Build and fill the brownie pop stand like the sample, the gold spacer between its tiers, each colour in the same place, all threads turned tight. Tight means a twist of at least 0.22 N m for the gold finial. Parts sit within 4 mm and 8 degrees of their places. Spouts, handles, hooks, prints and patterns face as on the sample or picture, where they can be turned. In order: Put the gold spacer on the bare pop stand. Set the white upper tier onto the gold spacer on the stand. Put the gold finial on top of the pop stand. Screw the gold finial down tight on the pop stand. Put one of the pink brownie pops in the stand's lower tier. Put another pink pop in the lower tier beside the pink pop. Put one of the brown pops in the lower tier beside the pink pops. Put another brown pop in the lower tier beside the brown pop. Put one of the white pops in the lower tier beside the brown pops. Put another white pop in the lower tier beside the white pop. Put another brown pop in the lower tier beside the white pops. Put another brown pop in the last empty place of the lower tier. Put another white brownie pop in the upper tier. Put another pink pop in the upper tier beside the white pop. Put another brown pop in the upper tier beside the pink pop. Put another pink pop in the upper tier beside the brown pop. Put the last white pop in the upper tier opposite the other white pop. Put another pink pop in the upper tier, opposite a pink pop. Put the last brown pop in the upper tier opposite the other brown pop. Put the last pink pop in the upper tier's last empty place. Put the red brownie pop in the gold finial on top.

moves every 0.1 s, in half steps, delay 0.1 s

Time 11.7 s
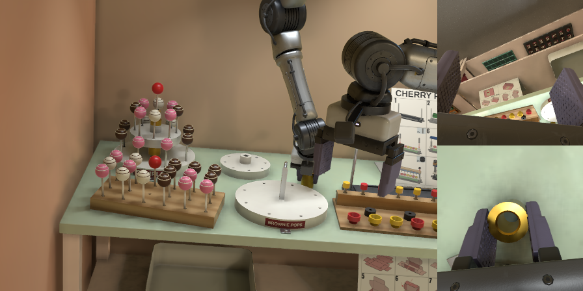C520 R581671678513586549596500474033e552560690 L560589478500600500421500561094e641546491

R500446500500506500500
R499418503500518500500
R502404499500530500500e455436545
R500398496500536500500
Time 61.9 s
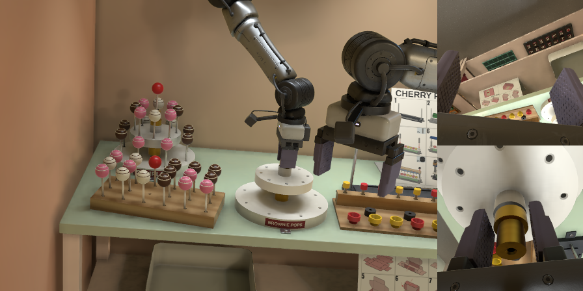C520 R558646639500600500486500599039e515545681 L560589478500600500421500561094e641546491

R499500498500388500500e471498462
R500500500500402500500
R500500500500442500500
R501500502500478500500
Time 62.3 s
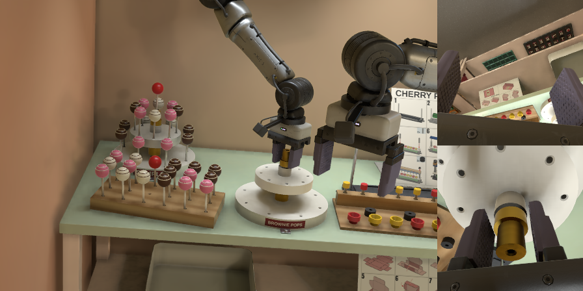C520 R558646638500600500421500562039e509545674 L560589478500600500421500561094e641546491

hold
R499500498500502500486
hold
hold
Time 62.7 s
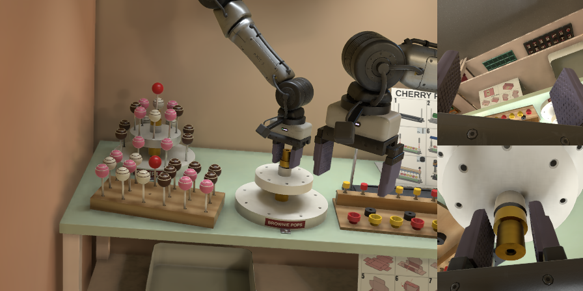C520 R558646638500600500421500561039e509545674 L560589478500600500421500561094e641546491

hold
hold
hold
R502500499500512500500
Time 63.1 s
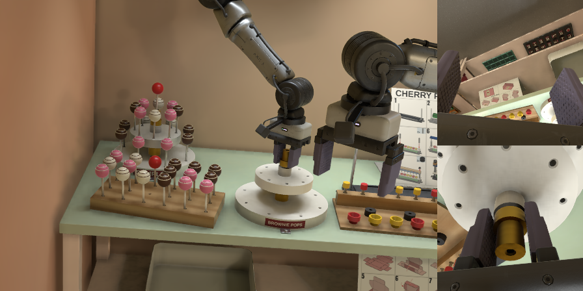C520 R558646639500600500421500561030e509545674 L560589478500600500421500561094e641546491

R502500499500554500491
R502500499500594500500
R502500499500614500500
R502500499500618500500
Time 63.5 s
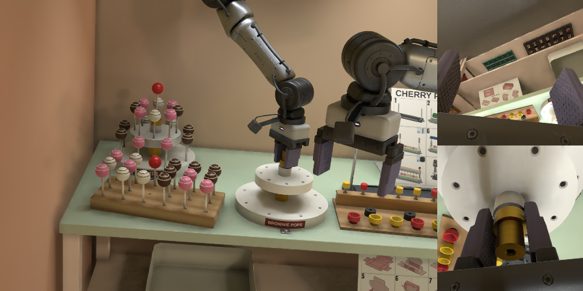C520 R558646639500600500465500594030e513545678 L560589478500600500421500561094e641546491

R502500499500618500500
R502500499500618500500
R503500498500616500500
R503500498500616500500
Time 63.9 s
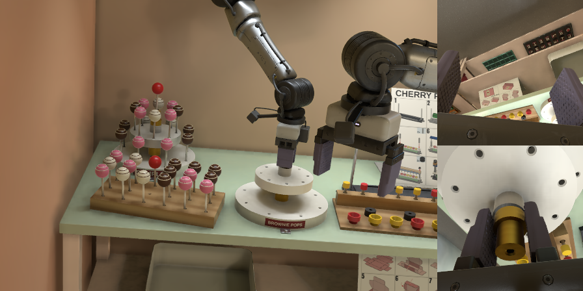C520 R558646639500600500546500589030e519545685 L560589478500600500421500561094e641546491

R502500496500616500500
R502500496500618500500
R502500496500618500500
R502500496500618500500e547506529
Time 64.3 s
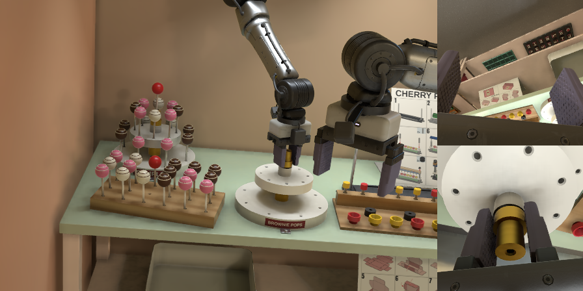C520 R558646639500600500594500535030e525546690 L560589478500600500421500561094e641546491

R502500496500616500500
R501500494500616500500
R501500494500618500500
R501500494500618500500
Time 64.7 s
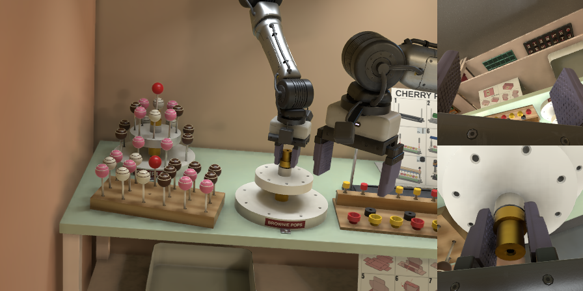C520 R558646639500600500584500445030e540547699 L560589478500600500421500561094e641546491

R500500496500616500500
R500500496500618500500
R500500496500618500500e603514513
R500500496500618500500
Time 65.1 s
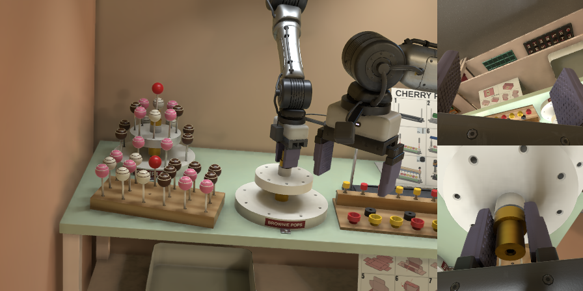C520 R558646639500600500526500403030e555549702 L560589478500600500421500561094e641546491

R500500496500616500500
R500500496500616500500e621518482
R500500496500616500500
R498500497500618500500
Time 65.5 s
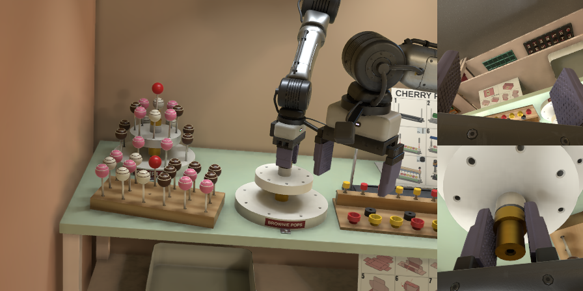C520 R558646639500600500438500422030e585553700 L560589478500600500421500561094e641546491

R498500497500618500500e620520443
R498500497500616500500
R498500497500618500500e605520419
R499500498500604500500
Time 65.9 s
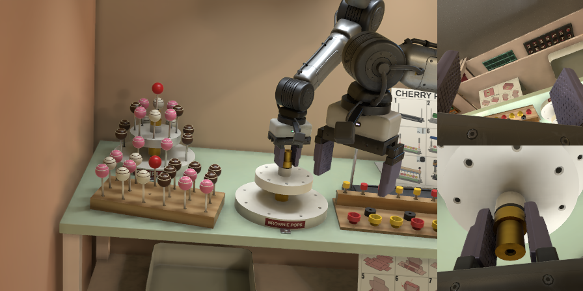C520 R558646639500600500400500494030e609557686 L560589478500600500421500561094e641546491

R501500497500562500500
hold
hold
hold
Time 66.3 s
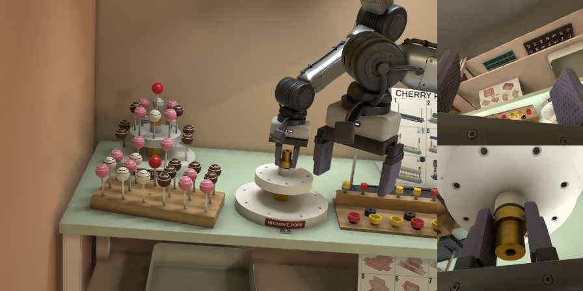C520 R558646639500600500402500521030e615558680 L560589478500600500421500561094e641546491

R501500497500500500510
R501500497500500500509
hold
hold
R498500501500486500500
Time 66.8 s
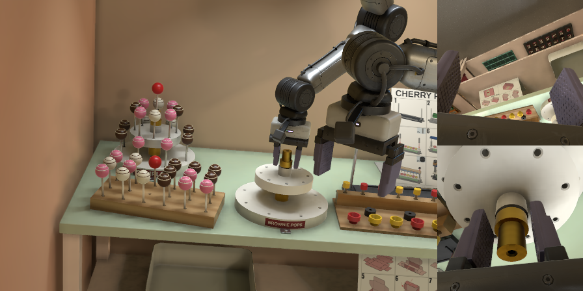C520 R558646638500600500402500521039e615558680 L560589478500600500421500561094e641546491

R500500500500446500500e453492549
R498500501500406500500
R499498503500386500500
R500500500500384500500e384480571
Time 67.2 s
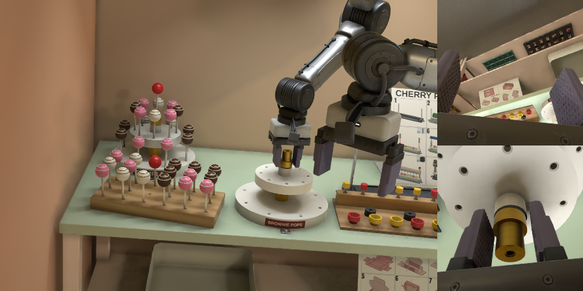C520 R558646638499600500406499466039e601556692 L560589478500600500421500561094e641546491

R502500499500384500500
R498500501499384498500
R500500500499384498500e371482532
R500500500500386500500
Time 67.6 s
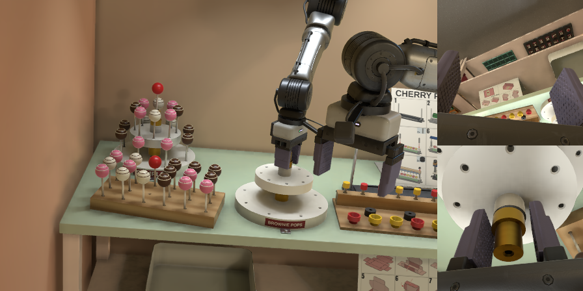C520 R558646638500600500454500411039e582553701 L560589478500600500421500561094e641546491

R500500500500386500500
R500500500501386497500
R498500501502386499500e387486487
R498500501500386500500
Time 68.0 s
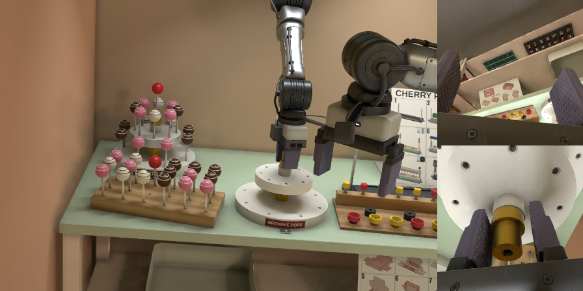C520 R558646638500600500544500410039e552549702 L560589478500600500421500561094e641546491

R500500500499386498500
R500500500499386498500
R500498500500384500500
R500500500500384500500
